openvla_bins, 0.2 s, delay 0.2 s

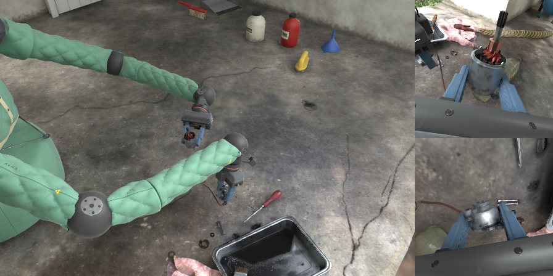R 62 198 1267, -14 83 55, 54 52 -66, 47. L -62 13 1314, -25 87 -42, -96 -16 23, 45. Camera 1093, -2 -74 -67

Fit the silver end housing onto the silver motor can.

135 115 128 153 137 117 86 137 129 132 126 120 139 82
